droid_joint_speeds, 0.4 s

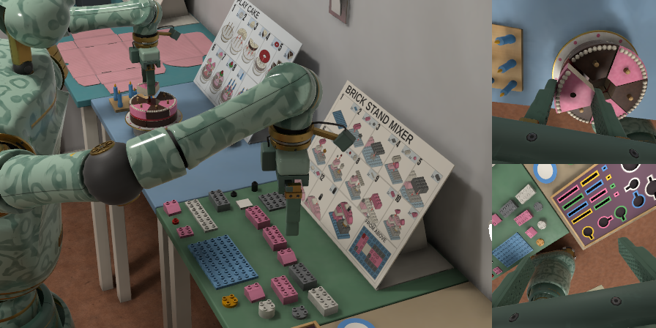R joints 135 41 -102 61 -126 137 148, 603 -355 339, 0 0 -100, 0 -100 0, 110. L joints 123 109 -103 108 125 -117 -126, 331 576 118, 1 -1 -100, 26 -96 1, 45. Torso joints 196. Base. Camera 461 -1454 1081, 6 86 -51, 100 -6 1

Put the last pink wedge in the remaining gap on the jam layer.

[0.00, 0.00, 0.00, 0.00, 0.00, 0.00, 0.00, 0.00, 0.00, 0.00, -0.08, 0.00, -0.08, 0.11, -0.06, 0.64, 0.000, 0.000, 0.000, 0.000]
